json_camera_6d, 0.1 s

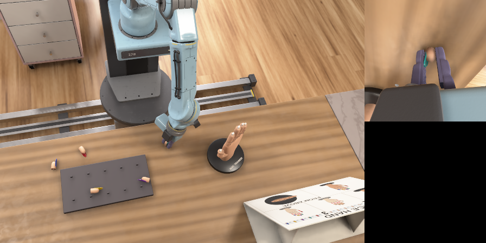R -48 81 1232, -28 63 73, -68 -66 31, 15. Base. Camera 1129, 10 -49 -87
{"arm": {"position": [-0.048, 0.081, 1.232], "rotation": [-0.676, 0.407, -0.615, -0.681, -0.664, 0.309], "gripper": 0.015}, "base": [0.000, 0.000, 0.000]}

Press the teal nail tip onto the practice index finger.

{"arm": {"position": [-0.048, 0.081, 1.231], "rotation": [-0.675, 0.407, -0.615, -0.681, -0.664, 0.309], "gripper": 0.000}, "base": [0.000, 0.000, 0.000]}
